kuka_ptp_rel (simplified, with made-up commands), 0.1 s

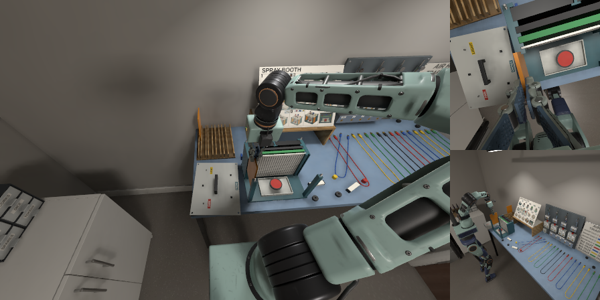R joints 81 51 107 132 -55 72 54, 370 -11 260, 11 0 -99, -1 -100 0, 5. Torso joints 435. Base. Head -5 49. Camera -2 129 729, 66 -5 -75, -8 -100 0

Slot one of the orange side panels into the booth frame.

PTP_REL {A1 -1.36, A2 0.14, A3 -2.87, A4 1.03, A5 -2.13, A6 -2.07, A7 1.22}
GRIP(0.0)
